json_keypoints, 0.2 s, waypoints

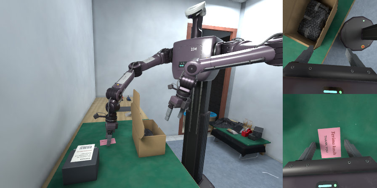R 613 -221 22, 15 -6 -99, -39 -92 0, 80. L 373 71 198, 5 -29 -96, -99 14 -9, 92. Base. Camera 950 431 442, -67 -72 -18, -74 68 3
{"right": {"points": [595.8, -213.8, 140.9, 633.0, -175.3, 22.4, 593.9, -267.3, 22.4]}, "left": {"points": [367.4, 105.7, 312.3, 317.8, 79.0, 192.5, 428.1, 63.5, 202.5]}, "base": [0.0, 0.0, 0.000]}

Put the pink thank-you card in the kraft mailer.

{"right": {"points": [595.7, -214.1, 138.9, 628.2, -186.6, 20.5, 598.5, -256.6, 20.5]}, "left": {"points": [367.7, 105.4, 312.3, 318.0, 78.8, 192.5, 428.4, 63.3, 202.4]}, "base": [0.1, 0.1, 0.000]}
